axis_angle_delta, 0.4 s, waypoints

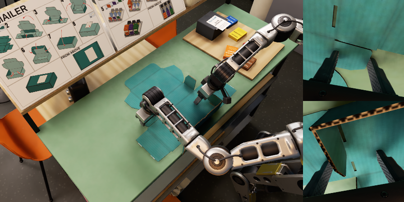R 455 132 17, 28 -3 -96, 12 99 0, 80. L 564 374 17, 20 -10 -97, 10 99 -8, 53. Base. Camera 183 797 925, 38 -44 -81, -76 -65 0

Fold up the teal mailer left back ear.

right position: 0.1 0.0 -1.8; rotation: 0.33 0.94 0.05 0.4; gripper: 8.0
left position: 0.0 -1.2 1.5; rotation: -0.89 0.36 -0.28 1.3; gripper: 5.0
